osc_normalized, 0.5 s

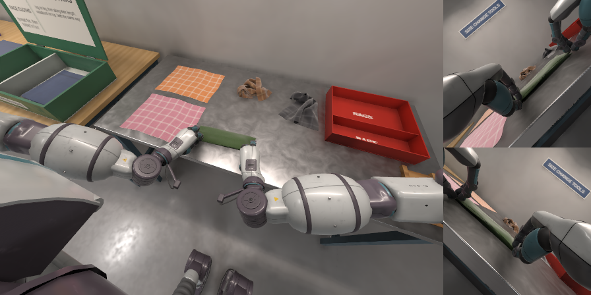R 536 59 28, 64 7 -77, 72 31 62, 0, tips 21 51 152, 30 70 154, 6 70 154. L 513 287 26, 63 3 -77, -76 22 -61, 0, tips 21 -50 152, 30 -69 154, 6 -70 154. Base. Head 24 57. Camera 198 28 583, 49 22 -84, 41 -91 0

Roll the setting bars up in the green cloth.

[-0.001, -0.003, 0.021, 0.000, 0.000, 0.000, 0.62, -0.003, -0.055, 0.000, 0.001, 0.053, 0.000, -0.001, 0.050, -0.001, 0.003, -0.002, 0.027, 0.000, 0.000, 0.000, 0.58, 0.001, 0.075, 0.004, 0.002, -0.053, 0.002, 0.000, -0.057, 0.001, 0.000, 0.000, 0.000, 0.000, 0.000]
